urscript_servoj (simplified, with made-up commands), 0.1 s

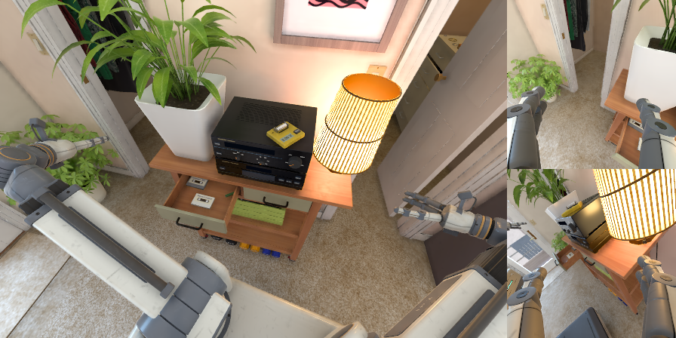R joints 40 88 94 70 -109 17, 520 -285 328, 32 89 -31, 80 -43 -42, 126, tips 0 -75 146, 12 74 147, -12 74 147. L joints 81 111 14 42 -66 41, 286 698 459, 70 52 -49, 57 -82 -4, 126, tips 0 75 145, 12 -74 147, -12 -74 147. Torso joints 675. Camera 33 28 882, 61 23 -75, 36 -93 0
right: servoj([0.7058, 1.5331, 0.094, 1.2212, -1.8976, 0.2997])
right: rq_move(0)
right: set_thumb([0.000, -0.075, 0.146])
right: set_index([0.012, 0.074, 0.147])
right: set_middle([-0.012, 0.074, 0.147])
left: servoj([1.4119, 1.9321, 0.014, 0.7374, -1.1451, 0.7177])
left: rq_move(0)
left: set_thumb([0.000, 0.075, 0.145])
left: set_index([0.012, -0.074, 0.147])
left: set_middle([-0.012, -0.074, 0.147])
set_torso([0.675])

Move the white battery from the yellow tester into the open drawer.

right: servoj([0.7020, 1.5352, 0.092, 1.2221, -1.8929, 0.2974])
right: set_thumb([0.000, -0.070, 0.146])
right: set_index([0.012, 0.069, 0.147])
right: set_middle([-0.012, 0.069, 0.147])
left: servoj([1.4018, 1.9374, 0.012, 0.7237, -1.1485, 0.7235])
left: set_thumb([0.000, 0.070, 0.145])
left: set_index([0.012, -0.069, 0.147])
left: set_middle([-0.012, -0.069, 0.147])
